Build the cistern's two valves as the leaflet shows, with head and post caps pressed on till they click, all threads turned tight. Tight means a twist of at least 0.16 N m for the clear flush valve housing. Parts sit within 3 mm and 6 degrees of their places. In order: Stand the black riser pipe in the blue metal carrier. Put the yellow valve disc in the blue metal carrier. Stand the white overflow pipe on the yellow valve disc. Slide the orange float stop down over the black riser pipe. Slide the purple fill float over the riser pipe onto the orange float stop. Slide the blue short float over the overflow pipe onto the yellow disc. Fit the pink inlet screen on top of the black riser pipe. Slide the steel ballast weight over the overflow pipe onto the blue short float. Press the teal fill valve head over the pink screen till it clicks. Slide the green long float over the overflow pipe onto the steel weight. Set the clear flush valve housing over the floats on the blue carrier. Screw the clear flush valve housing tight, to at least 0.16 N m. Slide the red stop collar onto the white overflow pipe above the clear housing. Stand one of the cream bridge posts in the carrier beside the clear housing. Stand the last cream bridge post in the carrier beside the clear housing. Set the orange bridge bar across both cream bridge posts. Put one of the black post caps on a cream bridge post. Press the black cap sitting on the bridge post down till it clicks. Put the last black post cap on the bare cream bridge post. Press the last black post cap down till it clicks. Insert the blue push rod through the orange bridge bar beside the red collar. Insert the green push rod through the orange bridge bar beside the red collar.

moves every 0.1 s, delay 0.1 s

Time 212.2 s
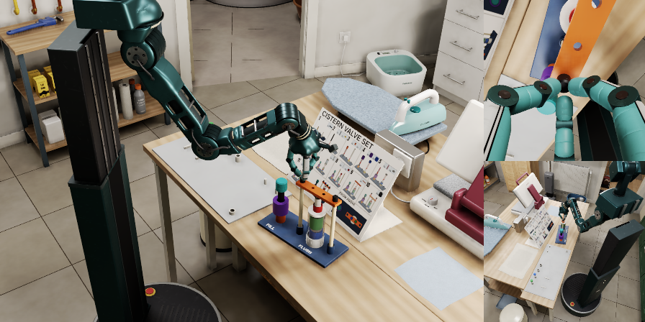C535 R542791644500600500417500444008t500488652i511506652m489506652e469763647

R500510500t500504500i496497500m504498500
R499512500t500504500i499500500m499500500
R499515500t500505500
R499518500t500506497i492495495m508495496
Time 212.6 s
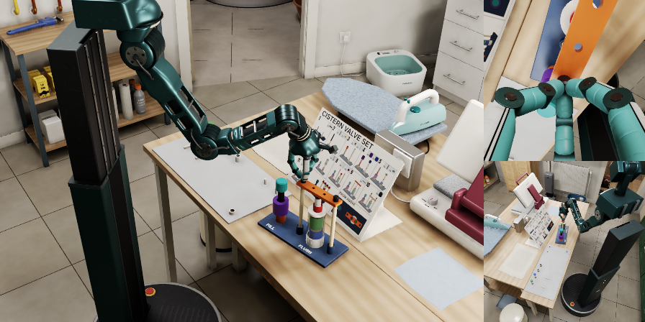C535 R542793644501600500417501444003t500491653i509505653m491505653e469763647

R499518500t500505497
R499518500
hold
hold
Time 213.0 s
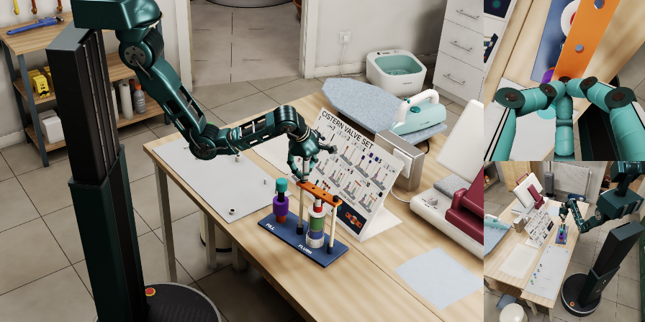C535 R542793644502600500417502444003t500492652i509505652m491505652e469763647

R498510500
R498504500t500504498
R500499500t500501499i494497497m505497497
R500494500t500498500i498499499m501499499
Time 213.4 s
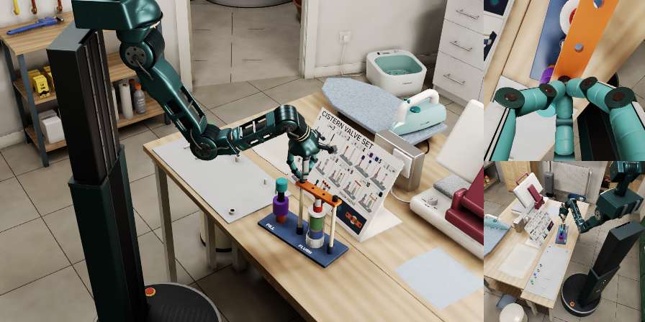C535 R542793644501600500417500444003t500492652i509505652m491505653e469764647

R499489502t500490501i506503500m494504500
R496486506500499500500t500484501i513507501m487507501
R489491519500495500500t500485501i514508501m486508501
R482498533500491500500t500491500
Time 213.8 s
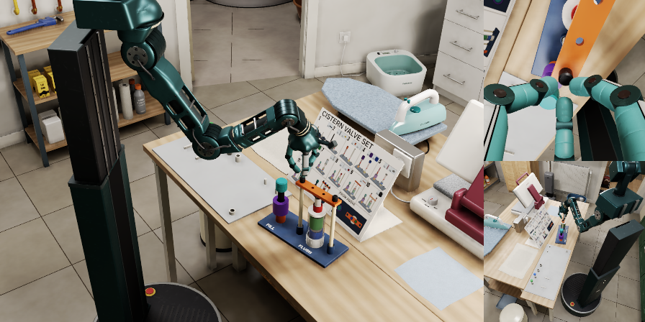C535 R541788646500600500418500443020t500480653i515509652m485509653e470763647

R477504545500488500500m495503500
R474506552500486500500
R471508554500486501500
R470509553501486501500
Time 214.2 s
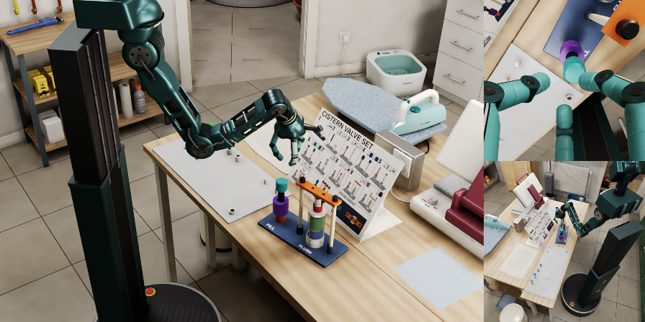C535 R530790666500600499430500428035t500474652i522513653m478513653e463767655

R471509553501486500500
R472510553501486500500
R472512552501486500500
R472513552501486500500
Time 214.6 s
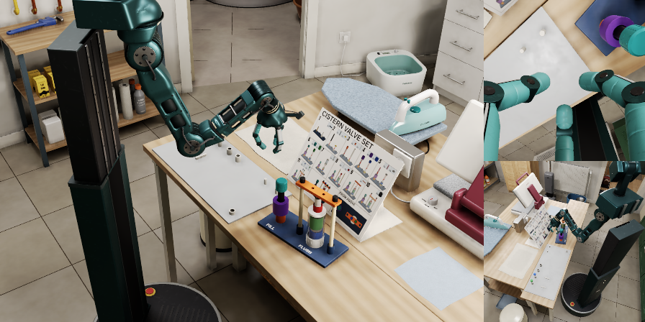C535 R518794690500600499447500415035t500474652i523513653m477513653e454770662

R472514553500485501500
R473514553500486501500
R472516552501486500500
R472517551501486500500
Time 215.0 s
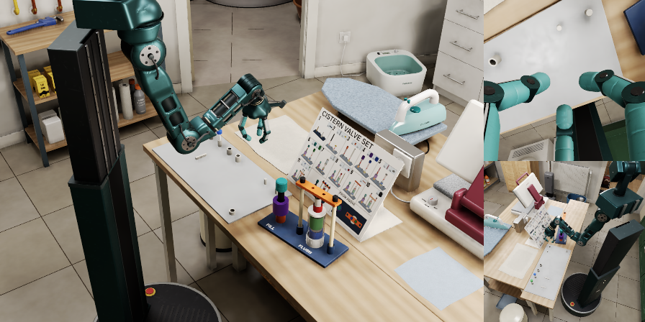C535 R506800713500600499467499406035t500474652i523513653m477513653e448772668

R473517551501486500500
R473518551501486500500
R473519551501487500500
R474520551501487501500
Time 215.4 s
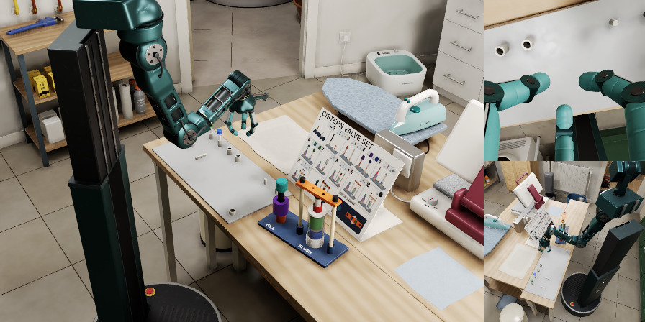C535 R493808736500600499488499401035t500474652i523513653m477513653e446771674

R474521551501486501500
R474521551501486500500
R474522551501487500500
R474522549501487500500
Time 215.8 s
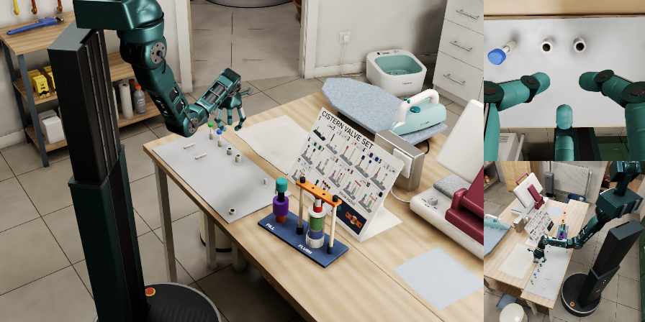C535 R482818758500600499508499400035t500474652i523513653m477513653e446768685

R477520544502488500500
R482517537502491500500
R489514524501494500500
R495511513
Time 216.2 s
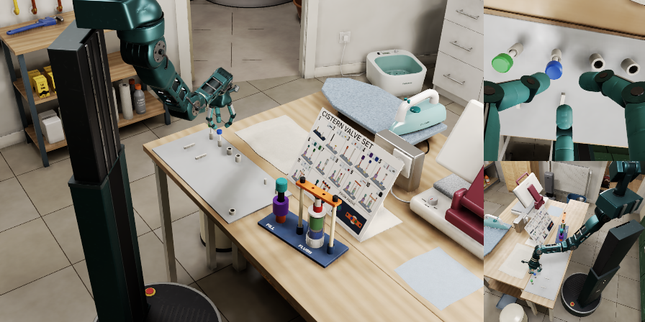C535 R472826776500600499524499403035t500474652i523513653m477513653e447761699

R499506504501499500500
hold
hold
hold
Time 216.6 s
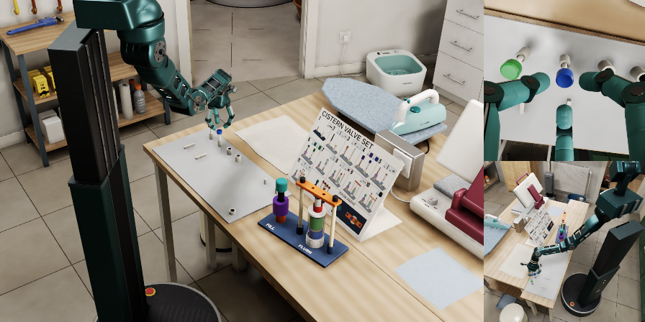C535 R471829778500600500526500403035t500474652i523513653m477513653e448759702

R500503500500500501500
R501507501i499499500m501499500
R501512501t500504499i495497498m505497498
R500514500t500502500i498499500m503499500
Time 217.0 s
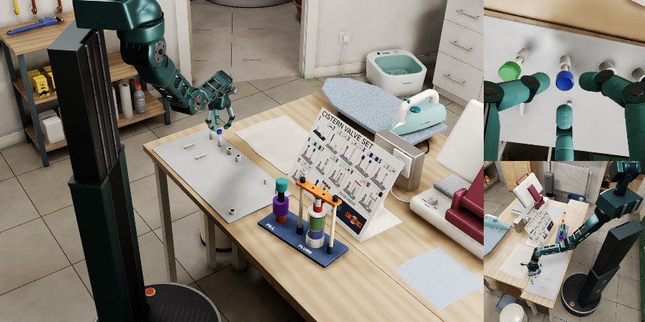C535 R472831778500600500526500403034t500474652i522513653m478513653e449758703

R500512500t500505500i496498500m504497500
R500508500i497498501m503498501
Rt500504500i496498500m504498500
R500501500t500505500i495497500m505497500
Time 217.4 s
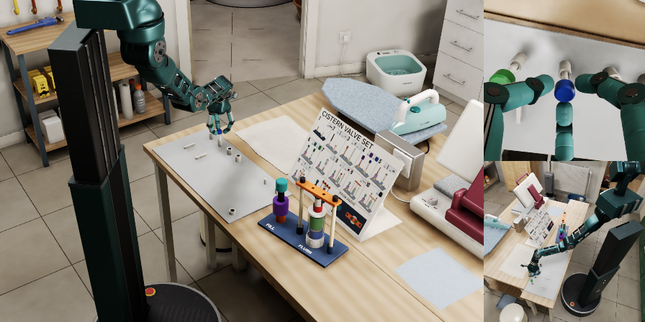C535 R472835778500600500526500403024t500480652i518510653m482510653e449757705

Ri495497500m505497500
Rt500505500i495497500m505497500
R500499499t500503498i495497497m505497497
R500494499t500507496i490494494m510494494
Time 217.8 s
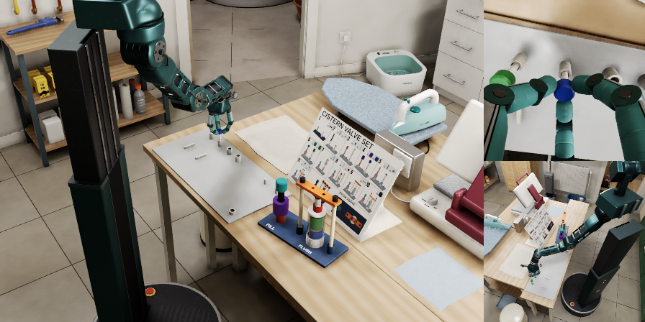C535 R472835778500600500526500403018t500482653i515509654m485509654e449756705

R500486500t500510494i486492491m514492491
R503474497500501500500
R509465491500502500500
R521463479500504500500
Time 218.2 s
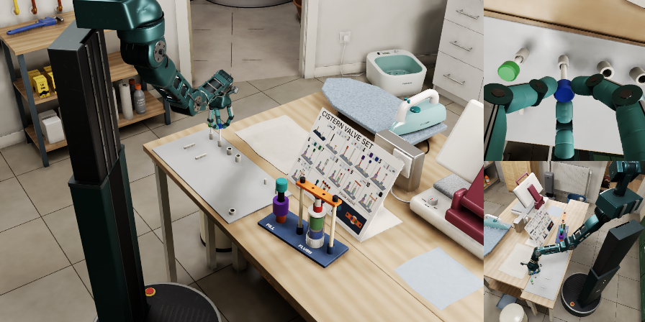C535 R473827777500600500525500403016t500483652i514508652m486508652e448759702

R532464469500506500500
R537466463500507500500
R537467461499507500500
R536468461499507501500
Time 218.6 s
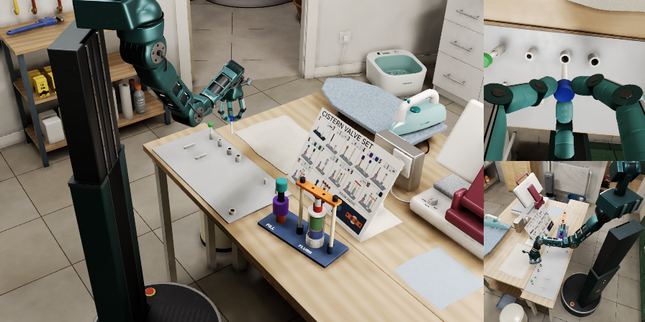C535 R486811764500600501516501401016t500483652i514508652m486508652e451763693

R536469460499508500500
R536470458499508500500
R535471457499508500500
R535472456499508500500
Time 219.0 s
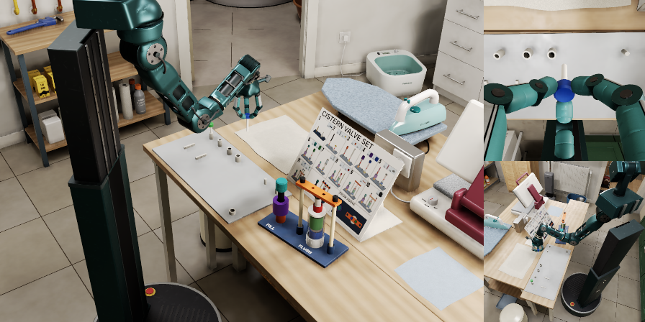C535 R501798745500600501505501400016t500483652i514508652m486508652e456764686

R534474454499508500500
R533476453499508500500
R532477452499508500500
R530479451500508500500
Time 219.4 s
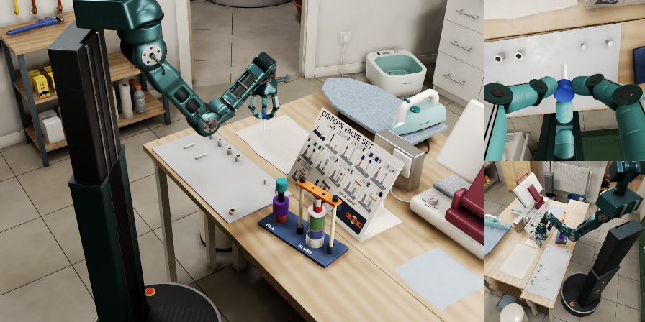C535 R516787725500600500492500400016t500483652i514508652m486508652e464763680

R529480449500509500500
R528482448499509500500
R527484447499508500500
R526486445499508500500
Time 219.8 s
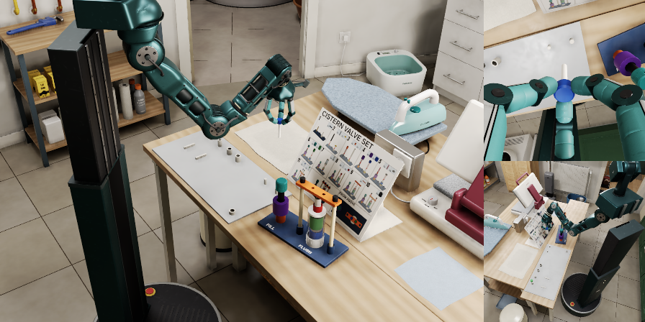C535 R528778702500600501479501402016t500483652i514508652m486508652e472760671

R524488444499509500500
R523491444499509500500
R521493443500509500500
R519495442500509500500
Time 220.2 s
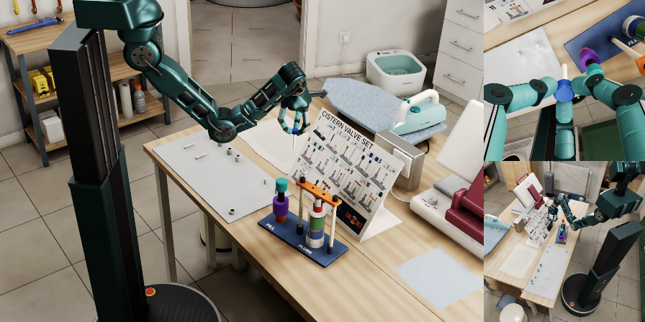C535 R539773677500600500467500406016t500483652i514508652m486508652e480756660

R518496441499508500500
R517499440499508500500
R515501441499509500500
R512505449499508499500
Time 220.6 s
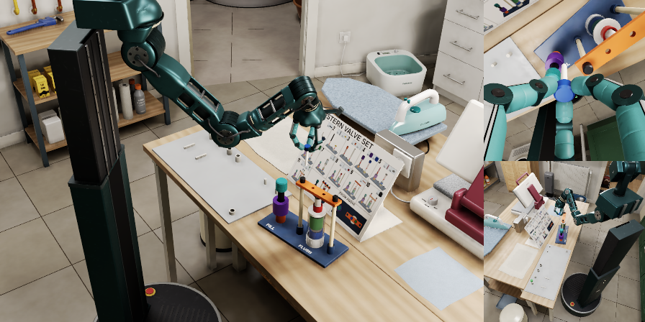C535 R546772651499600500454500411016t500483652i514508652m486508652e484752647

R510510459500506499500
R506513476
R502513491499501500500
R500508499
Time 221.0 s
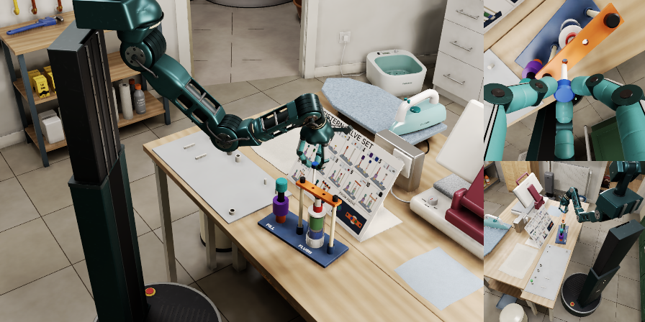C535 R550777636500600501448500414016t500483652i514508652m486508652e485749638

hold
R500500501t500509496i487491492m512492493
Ri487491492m512492493
R500501500i488491493m512492493
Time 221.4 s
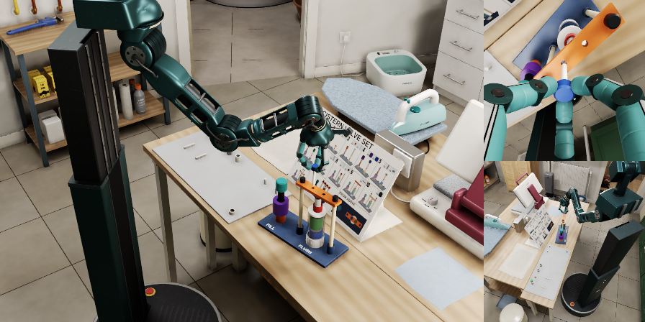C535 R550778636500600500448500415016t500483652i514508652m486508652e484750639

R499504500500500499500i488491493m512492493
R498506501i488491493m512492493
R499506501i488491493m512492493
R500506500i488491493m512492493
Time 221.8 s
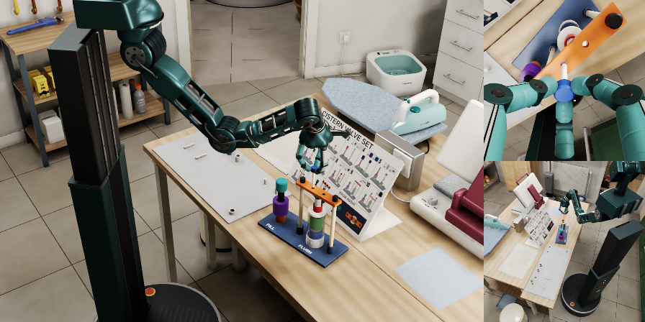C535 R549780636501600500448500415016t500483652i514508652m486508652e483751639

R500506500i488491493m512492493
R500505500i488491493m512492493
Ri488491493m512492493
Ri488491493m512492493
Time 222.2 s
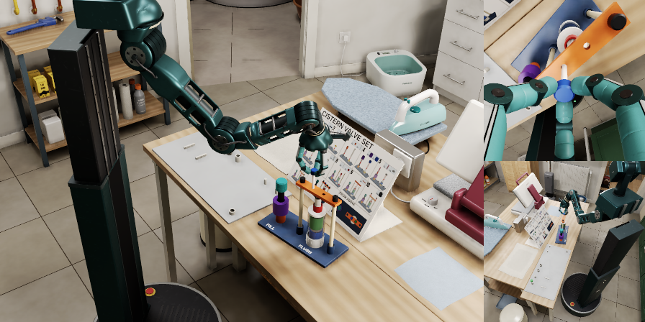C535 R549782636500600500448500415016t500483652i514508652m486508652e482752639

Ri488491493m512492493
Ri488491493m512492493
R500501500i488491493m512492493
R500507500i488491493m512492493
R500515499i488491493m512492493
R500525499i488491492m512492493
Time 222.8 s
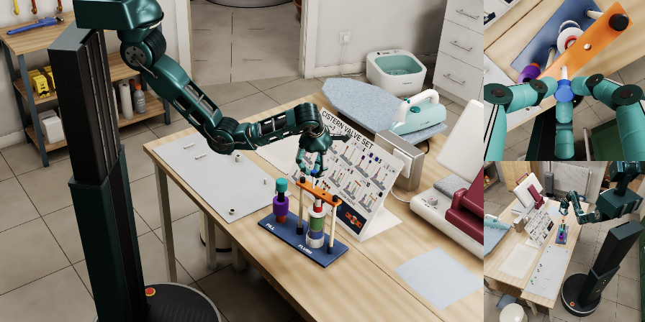C535 R549784636501600500448500415016t500483652i514508652m486508652e482752639

R500530500i488491492m512492493
R500525500i488491492m512492493
R500515500i488491493m512492493
R500507500i488491493m512492493
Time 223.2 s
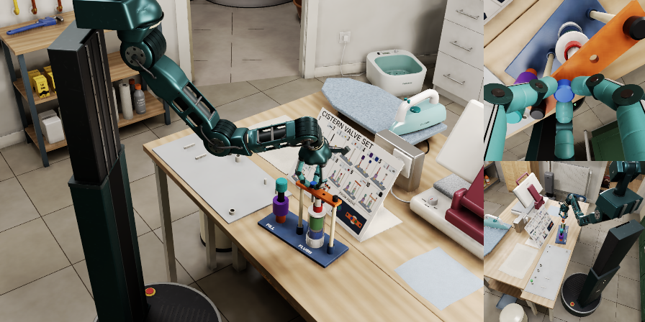C535 R549795636500600500448500415016t500483652i514508652m486508652e479755640

Ri488491493m512492493
Ri488491493m512492493
Ri488491493m512492493
Rt500507497i491493495m509494495
Rt500502499i497497498m503498498
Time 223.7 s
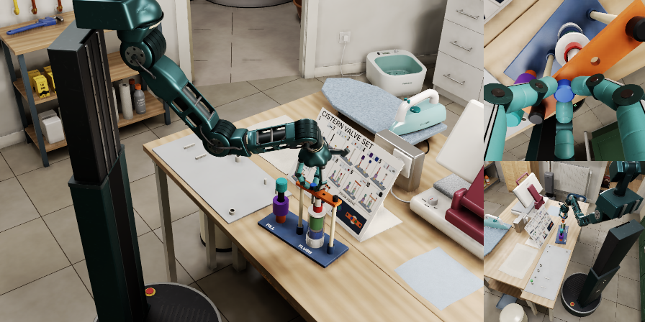C535 R549796636501600500448500415016t500483652i514508652m486508652e479755640

Rt500499500i501500500m499500500
Rt500499500
Rt500498500i501501500m499501500
Rt500498500i502501500m498501500
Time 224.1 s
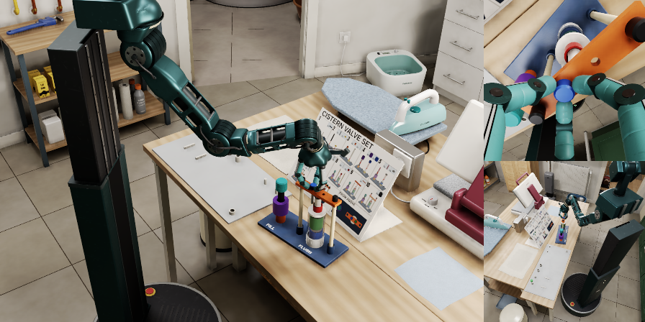C535 R549796636501600500448500415021t500481652i516509652m485509652e479755640

Rt500496500i503502500m496502500
Rt500497500m496502500
Rt500499500m496502500
hold
R500499500m499500500
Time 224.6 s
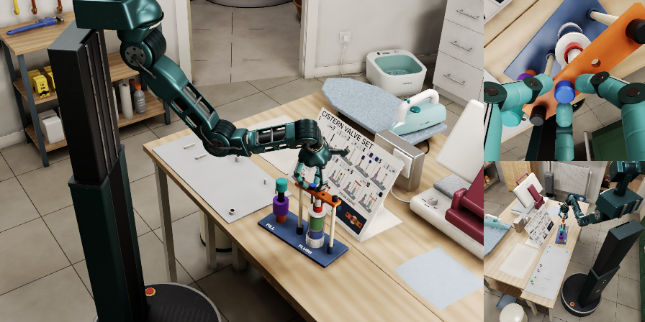C535 R549796636501600500448500415027t500478652i519511652m481511652e479755640

R500493501
R499487503t500497500i503501500m498501500
R496482515500499500500
R492481530500498500500t500497500
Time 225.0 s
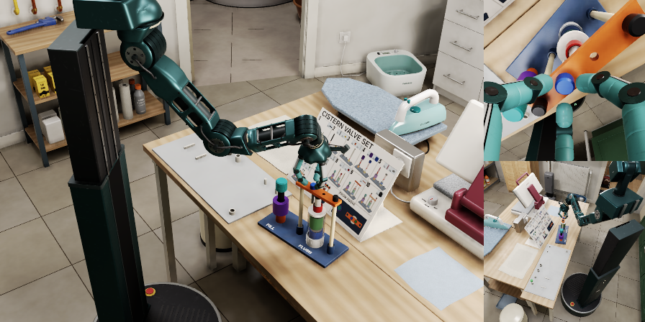C535 R549792637501600500448500415030t500477652i520512652m480512652e479755640

R488490546500497500500
R485500556500496500500i501501500m499501500
R483505560500495500500
R482506560501495500500
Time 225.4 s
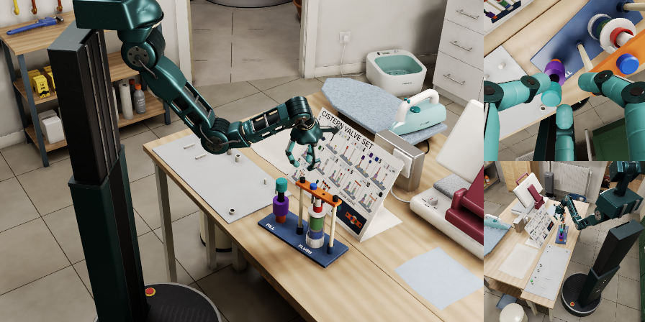C535 R543789658501600499453500412034t500475652i522513652m478513652e476759649

R480507558501495500500
R479508557500496500500
R477509557500496501500
R476510557501495501500
